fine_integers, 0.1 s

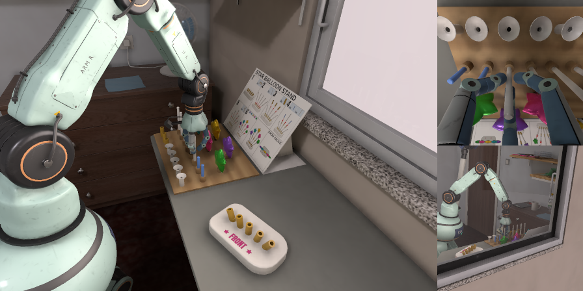R 455 26 85, 0 0 -100, 87 49 0, 15, tips 0 -15 147, 14 8 147, -14 8 147. Base. Camera -148 -546 652, 66 51 -56, 62 -78 3
45534,2591,8474,-15857,-27081,-48,1478,0,-1506,14681,1360,753,14671,-1362,752,14671,0,0,0

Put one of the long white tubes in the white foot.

45537,2591,8486,-15858,-27082,-50,501,0,-996,14682,850,550,14674,-852,548,14674,-6,-1,-1
